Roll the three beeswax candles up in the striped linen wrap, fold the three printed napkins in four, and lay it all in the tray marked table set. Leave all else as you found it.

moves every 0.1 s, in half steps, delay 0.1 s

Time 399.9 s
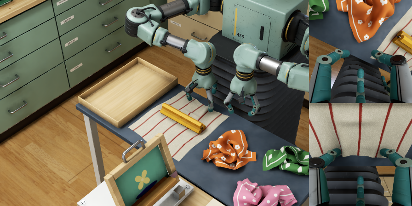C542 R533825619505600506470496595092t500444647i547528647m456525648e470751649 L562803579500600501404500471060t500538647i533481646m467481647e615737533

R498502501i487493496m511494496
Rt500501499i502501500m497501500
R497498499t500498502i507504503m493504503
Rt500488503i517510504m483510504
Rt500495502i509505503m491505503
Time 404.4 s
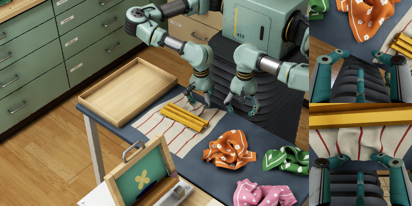C542 R530826616506600506470496595059t500461646i531518646m467519647e470751649 L562803579500600501404500471060t500538647i533481646m467481647e615737533

hold
Rt500501501
Rt500502501i506504502
hold
Rt500502500i506503502
hold
Rt500502500
Ri507503502
R499498503500500500500
hold
Ri507503501
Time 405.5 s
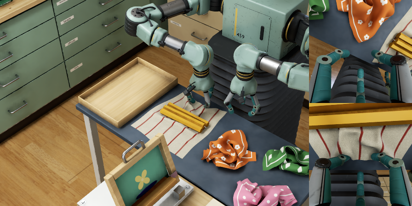C542 R530826616505600506470496595060t500463647i533519647m467519647e470750649 L563803579500600501404500471060t500538647i533481646m467481647e615737533

Rt500499500
Ri504501500
R501498502500500500500
Ri501500500
hold
Ri499499500
hold
Ri498498500
R501494502i497498500
R500492500i497499499
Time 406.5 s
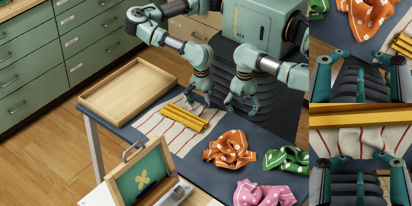C542 R530825616505600506470495595062t500462647i536520647m467519647e470750649 L562803579500600501404500471060t500538647i533481646m467481647e615737533

hold
R497492499
R493494499
R489496497
R486496496
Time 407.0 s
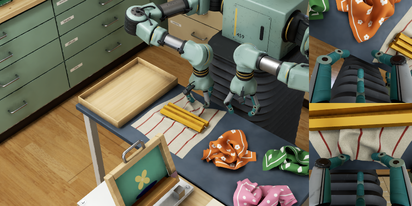C542 R529824615505600506470495595060t500462647i533519646m467519647e470749649 L562803579500600501404500471060t500538647i533481646m467481647e615737533

R486498496
R486498496
R486498496
R485498494
R488498495
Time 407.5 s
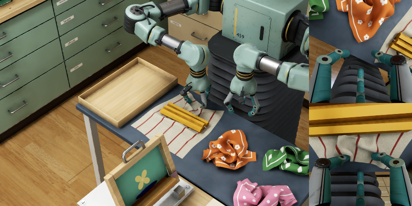C542 R527824614505600507470495595060t500462647i533519646m467519647e469749651 L562803579500600501404500471060t500538647i533481646m467481647e615737533

hold
hold
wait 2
R501500502
R501504502t500502500i498499500m502499500
Rt500507499i493496499m508496498
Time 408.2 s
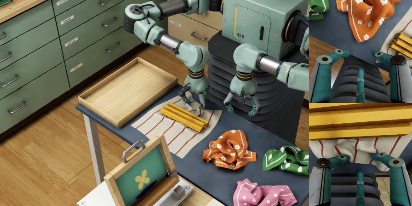C542 R525825613505600506470495595060t500462647i533519646m467519647e469749651 L562803579500600501404500471060t500538647i533481646m467481647e615737533

R500502500t500514496i484491495m517490494
Rt500523492i472484488m528484487
R499498498t500525490i471483485m529484485
Rt500515495i483490492m517490492
R499498498t500487507i516509510m483510510
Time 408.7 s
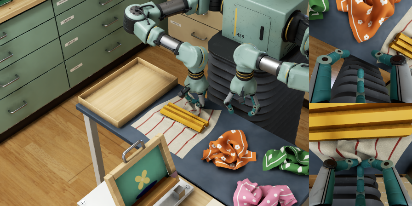C542 R525825613505600506470495595000t500488638i506503636m495502635e469749651 L562803579500600501404500471060t500538647i533481646m467481647e615737533

Rt500481509i521513512m478514512
R501498497t500485506i517511509m483511509
Rt500498501i505503503m495503503
R501498497t500470502i486492494m513492495
R499498498t500481502i470483483m529483484
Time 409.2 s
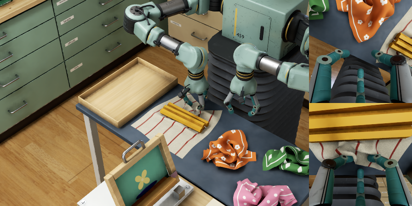C542 R525825612505600506470495595038t500473647i523514647m477513647e469749651 L562803579500600501404500471060t500538647i533481646m467481647e615737533

R499498498t500504496i460477469m539477470
R499500498t500521492i469482475m531482475
R499500498t500529488i467485479m533485479
Rt500519491i465489480m535490480
R499498498t500511495i463490477m537491476
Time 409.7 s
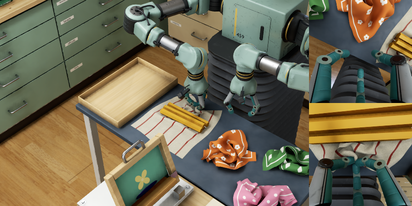C542 R525825611505600506470495595013t500477641i504491639m495491639e469749651 L562803579500600501404500471060t500538647i533481646m467481647e615737533

Rt500513494i462490469m539490469
R501498497t500515493i461490465m540490465
Rt500515494i463491467m539491467
R501498497m539491465
Rt500515493i462489464m541490463
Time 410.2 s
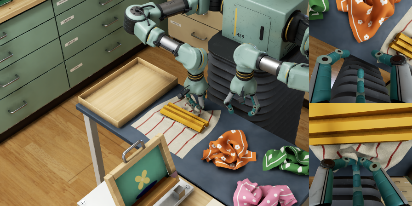C542 R525825611505600506470495595012t500480641i503491645m494490645e469749650 L562803579500600501404500471060t500538647i533481646m467481647e615737533

R499498498i461488462m541490461
R499498498m541489461
hold
hold
hold
hold
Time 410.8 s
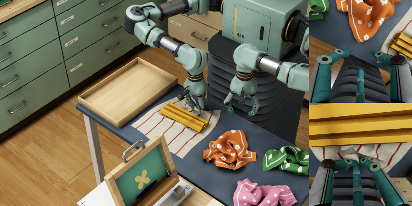C542 R524826610505600506470495595009t500482640i503493646m494490646e469749650 L562803579500600501404500471060t500538647i533481646m467481647e615737533

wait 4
R500490500
R498482501
R497476502
R497474504
R497474504
R497474504
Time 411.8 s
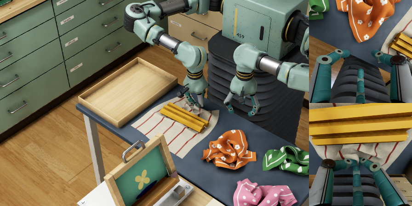C542 R524822610505600506470495595009t500482640i503493646m494490646e469747651 L562803579500600501404500471060t500538647i533481646m467481647e615737533

R495474503
R496472505
R497472504
R497474504
R497474502
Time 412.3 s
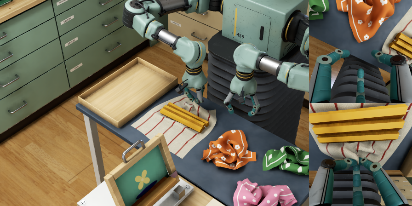C542 R523817610505600506470496595009t500482640i503493646m494490646e469744652 L562803579500600501404500471060t500538647i533481646m467481647e615737533

R497474502
R497474502
R497474504
R497474504
R497474504
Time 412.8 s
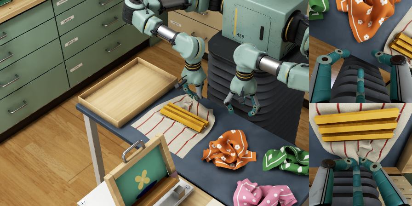C542 R522813610505600506470495595009t500482640i503493646m494490646e469741653 L562803579500600501404500471060t500538647i533481646m467481647e615737533

hold
R499488503
hold
hold
hold
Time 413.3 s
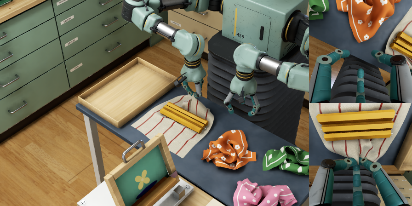C542 R522810611505600506470495595009t500482640i503493646m494490646e468738654 L562803579500600501404500471060t500538647i533481646m467481647e615737533

R501492493502500499500
R499486487503500496500
R499482478503500496500
R498482476504500495500
R498484476504500495500
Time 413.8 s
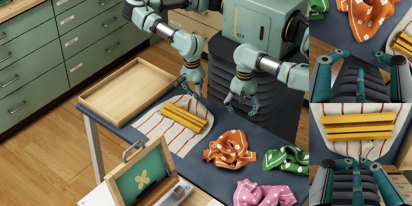C542 R521808608507599508470495595009t500482640i503493646m494490646e469738653 L562803579500600501404500471060t500538647i533481646m467481647e615737533

R496486477504500495500
R493488479503500496500
R491490480503500496500
R489492481504500495500
R489494481504500495500
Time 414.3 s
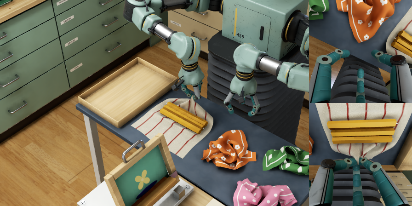C542 R520806603510599511470493595009t500482640i503493646m494490646e471737651 L562803579500600501404500471060t500538647i533481646m467481647e615737533

R487496482506500494500i461486461
R483500482506500494500
R480502481506500494500
R480504481506500494500
R479506479506500494500
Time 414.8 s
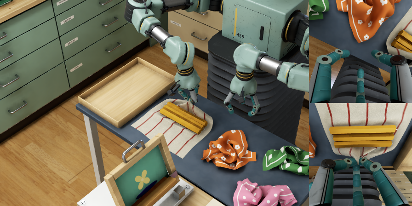C542 R517806599514598515470490595009t500482640i503493646m494490646e472737649 L562803579500600501404500471060t500538647i533481646m467481647e615737533

R479510479508500493500
R479512479507500492500
R480512481505500493500
R481512483506500494500
R484512484506500494500
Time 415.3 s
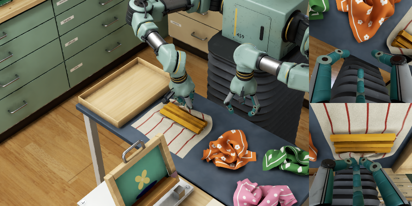C542 R513809595519596520469487594009t500482640i503493646m494490646e473740646 L562803579500600501404500471060t500538647i533481646m467481647e615737533

R484514484506500494500
R484516484506500494500
R485518485506500494500
R486518487506500494500
R486520487506500494500
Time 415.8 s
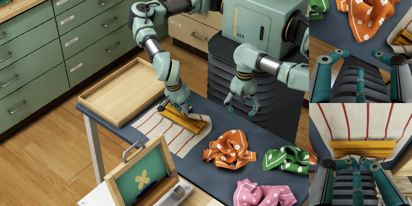C542 R510812591523594524468483593009t500482640i503493646m494490646e475742643 L562803579500600501404500471060t500538647i533481646m467481647e615737533

R486522487506500494500
R487524489506500494500
R489526488506500494500
R490526490506500494500
R491526491506500494500
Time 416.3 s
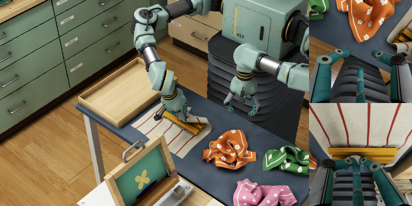C542 R507817588527592529468480593009t500482640i503493646m494490646e477746639 L562803579500600501404500471060t500538647i533481646m467481647e615737533

R494518494
hold
hold
hold
hold
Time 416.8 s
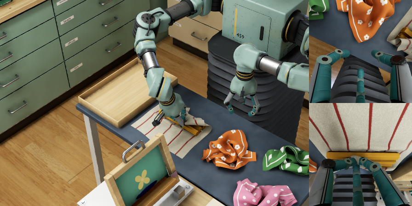C542 R507820587529591531467479592009t500482640i503493646m494490646e479749637 L563803579500600501404500471060t500538647i533481646m467481647e615737533

hold
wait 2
L493502504497512504500t500491500i493504500m508504500
L487506505493526508500t500487500i490506500m511506500
L482510508492536511500t500487500i490506500m511506500
L480510509492540514500t500494500i494503500m505503500
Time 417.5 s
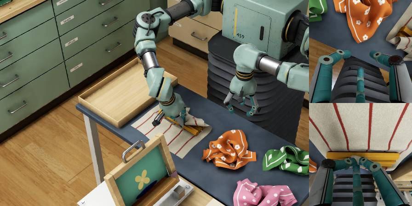C542 R506820587528591531467479592009t500482640i503493646m494490646e479749637 L562804579498600500403498476048t500531647i528484647m473484647e614737534

L477510508492540514500t500496500i496502500m504502500
L479510507492540514500t500497499i498501499m503502499
L479510507492542514500t500492497i492505497m509505496
L479510507492542514500t500499500i498501500m501501500
L479510507490542515500t500502501
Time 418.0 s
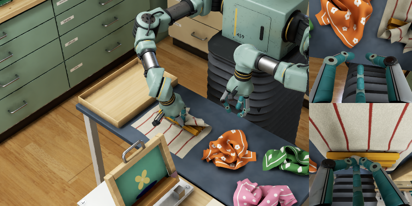C542 R506820587528591531467479592009t500482640i503493646m494490646e479749637 L557806580489599496401489504029t500521646i520488646m481489646e612737534

L479512507490540515500
L479512507492540514500
L479512507492540514500
L479510507492542514500
L479510507492542514500
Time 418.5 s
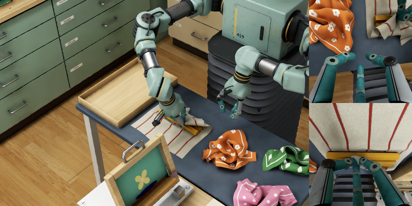C542 R506820587528591531467479592009t500482640i503493646m494490646e479749637 L552809581478597494407481533030t500523647i520488646m481489647e611738534

L479510507492540514500
L479510507492540514500
L479512507492540514500
L479512507492542514500
L478512506490542515500e509510495
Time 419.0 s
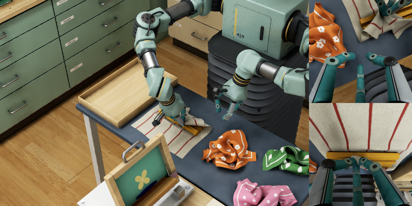C542 R506820587528591531467479592009t500482640i503493646m494490646e479749637 L547812582467594497423475558030t500523647i520488646m480489647e612741533

L478510506490540515500
L478510506490540515500
L478512506492540514500
L478512506492540514500
L478512506492540514500
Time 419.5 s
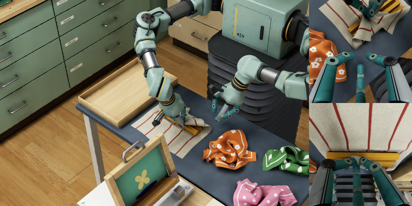C542 R506820587528591531467479592009t500482640i503493646m494490646e479749637 L543814583458591501445473579030t500523647i520488646m480489647e613743533

L479512507492540514500
L481510506492540514500
L487506505494528510500
L492502502
hold
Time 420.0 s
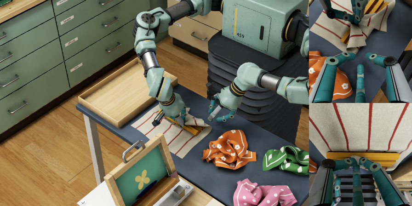C542 R506820587528591531467479592009t500482640i503493646m494490646e479749637 L538817584451587508471475592030t500523647i520488646m480489647e615746532

hold
hold
L500498504t500504500i504498500m496498500
L497500506t500512500i511494500m489494500
L493502508499502503500m490494500
L491504509500502504500
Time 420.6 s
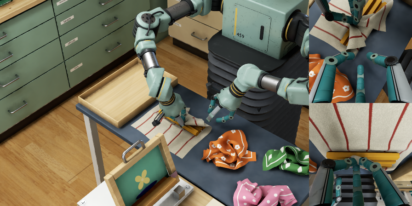C542 R506820587528591531467479592009t500482640i503493646m494490646e479749637 L538817584451586509473475593038t500528647i523487646m477487647e615746532

L490506510501500506500
L490506510501500506500
L489506509501500506500
L489506509501500506500
L489504509501500506500
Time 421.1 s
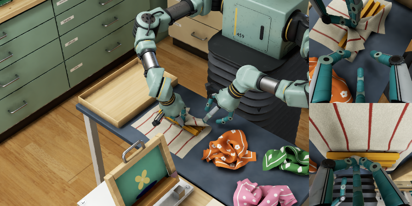C542 R506820587528591531467479592009t500482640i503493646m494490646e479749637 L535818585448585510474473593054t500535647i530482646m470483647e614749532

L490504510501500506500
L490504510501500506500
L489504509501500506500
L489504509499500507500
L487504510499500507500e491512500
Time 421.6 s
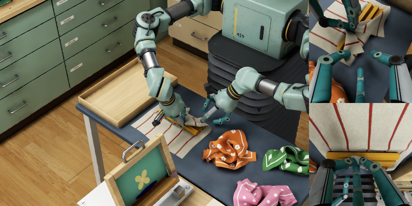C542 R506820587528591531467479592009t500482640i503493646m494490646e479749637 L533820587444582511476471593054t500535647i530482646m470483647e613753532

L487502510501500506500
L487502510501500506500
L488500507501500506500
L488500507
L486498508
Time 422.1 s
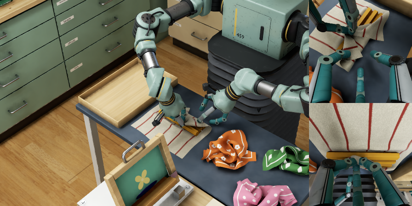C542 R506820587528591531467479592009t500482640i503493646m494490646e479749637 L530821588441580511477470593054t500535647i530482646m470483647e611755532

L486498508
L486498508
L486498508
L485498506
L485498506
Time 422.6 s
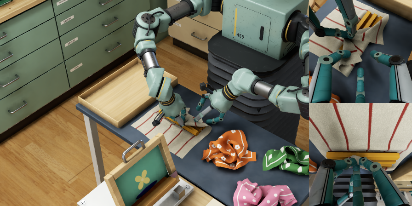C542 R506820587528591531467479592009t500482640i503493646m494490646e479749637 L527821589440579511477469592054t500535647i530482646m470483647e609756533

L485498506
L485498506
L487498505
L487498505
L489498504
